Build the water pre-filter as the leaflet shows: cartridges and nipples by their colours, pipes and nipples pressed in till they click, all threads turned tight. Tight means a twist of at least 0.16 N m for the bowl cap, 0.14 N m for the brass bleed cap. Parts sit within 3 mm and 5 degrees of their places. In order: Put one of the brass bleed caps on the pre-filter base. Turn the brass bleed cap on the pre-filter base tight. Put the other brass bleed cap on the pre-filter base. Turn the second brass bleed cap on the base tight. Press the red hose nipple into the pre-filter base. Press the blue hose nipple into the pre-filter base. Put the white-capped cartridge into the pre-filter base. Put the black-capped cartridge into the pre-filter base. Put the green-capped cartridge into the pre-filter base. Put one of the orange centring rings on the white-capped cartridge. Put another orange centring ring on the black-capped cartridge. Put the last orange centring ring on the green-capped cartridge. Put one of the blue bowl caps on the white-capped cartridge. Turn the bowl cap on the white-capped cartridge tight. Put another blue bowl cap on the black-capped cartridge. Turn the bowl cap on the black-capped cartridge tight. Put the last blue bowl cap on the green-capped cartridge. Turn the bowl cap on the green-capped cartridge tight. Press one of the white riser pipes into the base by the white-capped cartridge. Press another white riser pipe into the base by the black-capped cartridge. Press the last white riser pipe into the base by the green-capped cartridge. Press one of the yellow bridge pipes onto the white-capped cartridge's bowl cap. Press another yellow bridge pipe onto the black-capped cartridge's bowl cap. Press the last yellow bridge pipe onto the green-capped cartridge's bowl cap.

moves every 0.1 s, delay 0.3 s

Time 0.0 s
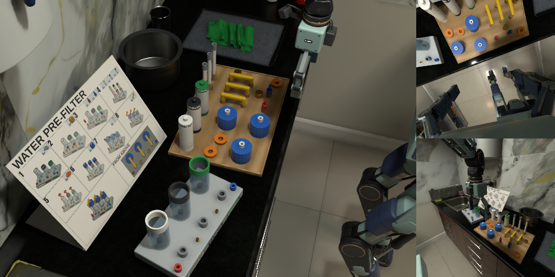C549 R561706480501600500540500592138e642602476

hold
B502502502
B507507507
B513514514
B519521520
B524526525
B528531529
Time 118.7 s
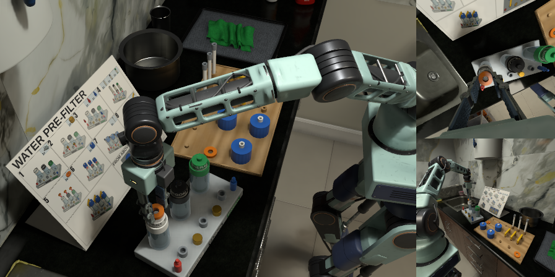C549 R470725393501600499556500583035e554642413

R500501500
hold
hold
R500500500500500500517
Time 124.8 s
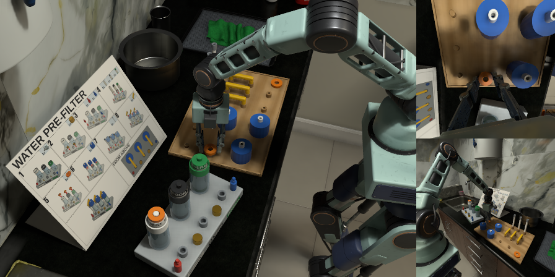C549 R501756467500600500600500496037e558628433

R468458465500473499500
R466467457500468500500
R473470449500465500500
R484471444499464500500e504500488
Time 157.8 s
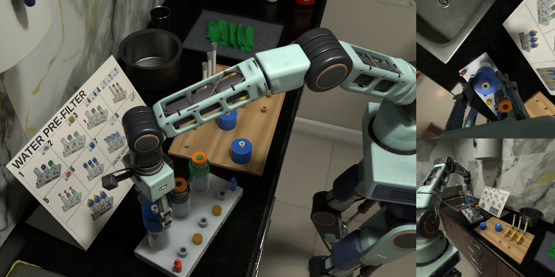C549 R470730393501600500452501588058e551642420

R501500500500551500500
R501500500500551500500
R501500499500551500500
R501500499500551500500
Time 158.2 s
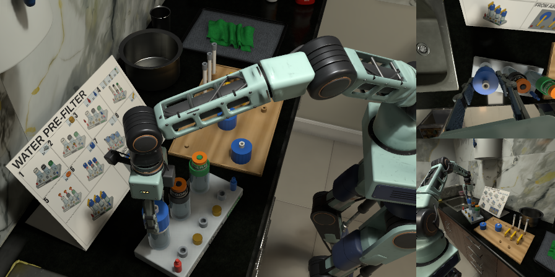C549 R470730393501600499529500596058e553643415

R501500499500552500500
R501500499500551500500
R501500499500551500500
R501500499500551500500
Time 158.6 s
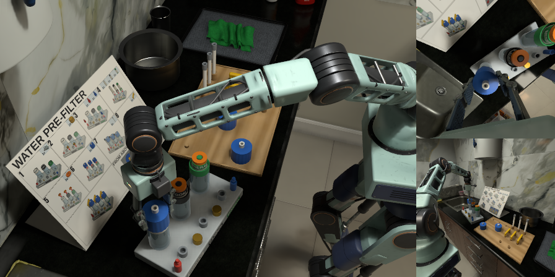C549 R470730393501600499588499547058e554644412

R501500499500551500500
R501500499500551500500
R501500498500551500500e503507489
R501500498500547500500
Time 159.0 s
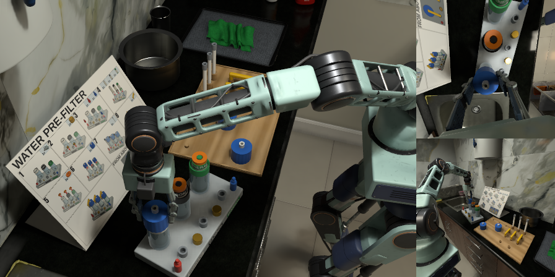C549 R470730393501600499596499471058e555645409

R501500498500540500500
R501500498500523500500
R501500498500508500500
hold
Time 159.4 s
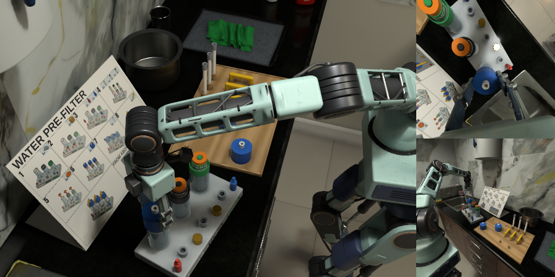C549 R470730393501600499554499416058e556648405

hold
R500500500500500500500
hold
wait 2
R500500499500499500511
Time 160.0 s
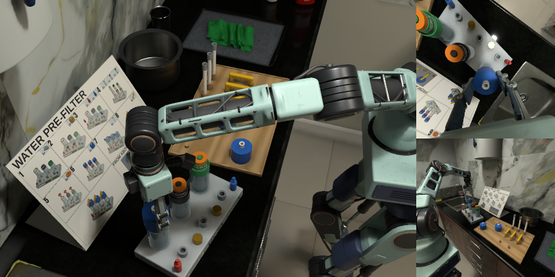C549 R470730393501600499547499412058e556648405

hold
hold
R500500501
R500500501500493500500
R500500500500477500500
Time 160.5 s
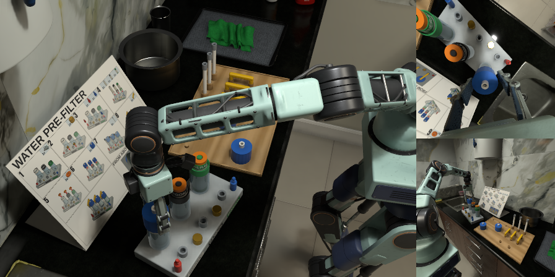C549 R470730393501600499548499412069e556648405

R501500499500461500500
R500500500500452500500
R500500501500449500500
R500500500500447500500
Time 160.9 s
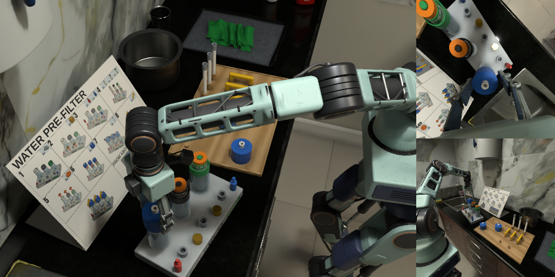C549 R470730393501600499574499433069e555647406

R500500500500446500500
R500500500500447500500
R499500501500447500500
R499500500500447500500e498498506
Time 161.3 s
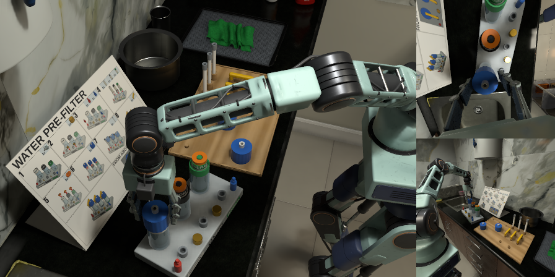C549 R470730393501600499600499506069e554645410

R500499500500447500500
R500500500500446500500
R500500501500447500500
R500500500500447500500
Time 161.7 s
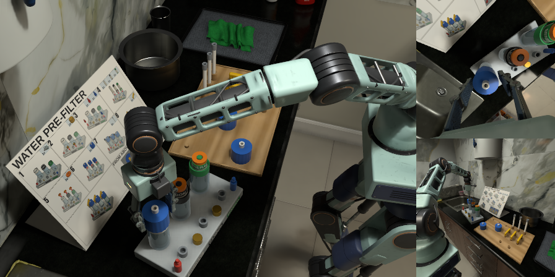C549 R470730393501600500564500577069e553643413

R500500500500447500500
R500500500500446500500
R499500500500447500500
R499500500500447500500
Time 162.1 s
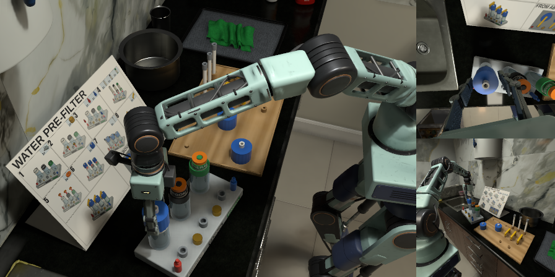C549 R470730393501600499488501599069e552642418

R500500500500447500500
R500500500500446500500
R500500500500447500500e497501505
R500501500500447500500
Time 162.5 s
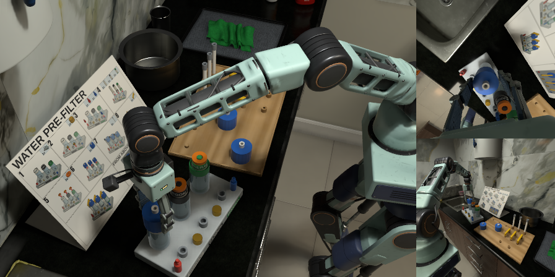C549 R470730393500600499419501559069e550641422

R501500499500449500500
R500500500500453500500
R500500500500463500500
R500500500500480500500
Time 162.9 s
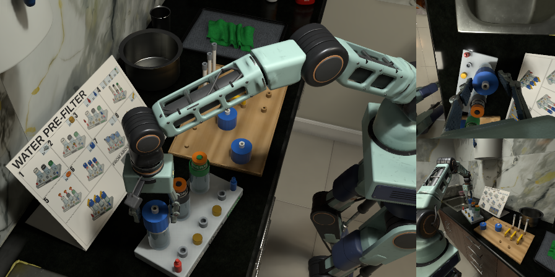C549 R470730393501600499401501483069e549642425

hold
R500500500
hold
R500500500500500500460
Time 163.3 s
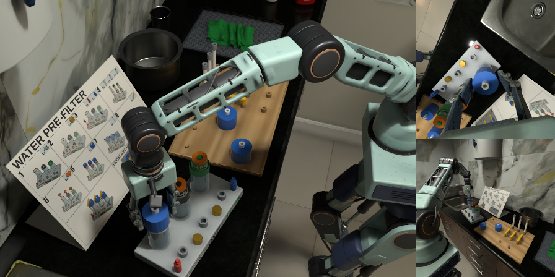C549 R470730393501600499413500450069e548642427

R500500500500500500460
R500500500500500500460
R500500500500500500460
R499500500500500500490
R499500500500500500490
